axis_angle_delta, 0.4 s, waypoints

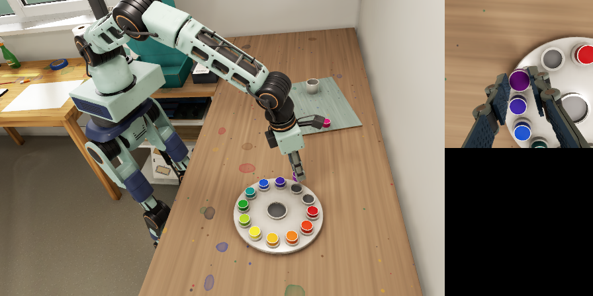R 703 3 87, 15 12 -98, 63 -77 0, 28. Base. Camera 929 -554 745, -49 56 -67, 83 53 -17

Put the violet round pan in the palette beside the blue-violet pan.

position: 0.1 -1.5 -1.8; rotation: -0.85 0.45 -0.26 0.4; gripper: 1.9
